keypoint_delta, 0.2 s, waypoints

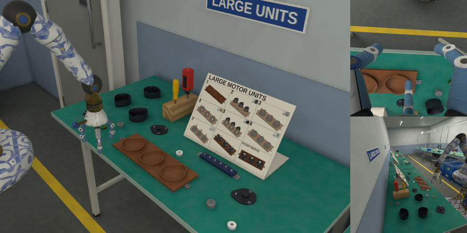R -300 790 1122, -1 100 -1, -28 0 96, 105, tips 0 -61 147, 52 30 147, -52 30 147. Base. Camera 871, 0 51 86, 100 -1 0

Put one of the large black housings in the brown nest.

R500506503503500498501498507t500500500i500500500m500500500
